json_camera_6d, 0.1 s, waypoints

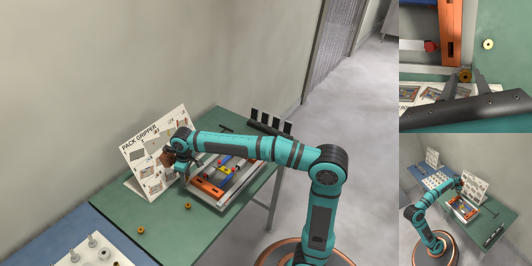R -63 199 1376, 2 77 63, -39 59 -71, 38. Base. Camera 1130, -2 -77 -63
{"arm": {"position": [-0.063, 0.199, 1.376], "rotation": [0.920, 0.231, -0.316, -0.391, 0.590, -0.706], "gripper": 0.038}, "base": [0.000, 0.000, 0.000]}

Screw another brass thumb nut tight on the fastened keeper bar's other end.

{"arm": {"position": [-0.063, 0.199, 1.376], "rotation": [0.910, -0.277, 0.308, 0.414, 0.565, -0.714], "gripper": 0.038}, "base": [-0.001, 0.000, 0.000]}
